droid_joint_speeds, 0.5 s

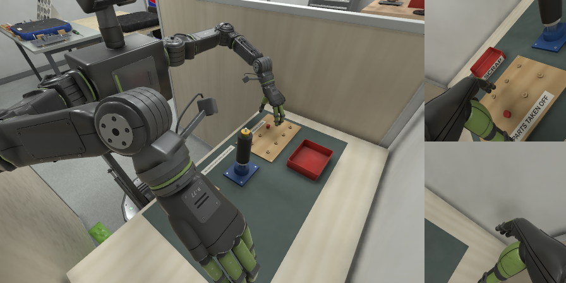R joints 108 35 -90 65 -100 74 -149, 654 -243 310, 0 0 -100, 100 0 0, 96, tips 15 -12 123, 21 106 124, 4 106 125, -13 107 122, -28 104 102. L joints 80 89 -92 111 83 -42 4, 431 399 80, 0 0 -100, -94 33 0, 96, tips 16 11 123, 24 -105 125, 6 -104 126, -10 -40 66, -21 -39 60. Torso joints 323. Base. Camera 739 -344 645, -49 55 -68, 77 64 -3

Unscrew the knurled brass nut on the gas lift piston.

[0.00, 0.00, -0.02, 0.01, 0.01, -0.01, 0.01, 0.00, 0.000, 0.000, 0.000, 0.000, 0.000, 0.000, 0.000, 0.000, 0.000, 0.000, 0.000, 0.000, 0.000, 0.000, 0.000, 0.34, -0.25, -0.06, 0.14, 0.11, -0.26, -0.03, 0.49, -0.001, -0.050, 0.000, 0.001, 0.043, 0.000, 0.000, 0.034, 0.001, 0.000, 0.000, 0.000, 0.000, 0.000, 0.000, 0.004, 0.000, 0.000, 0.000]
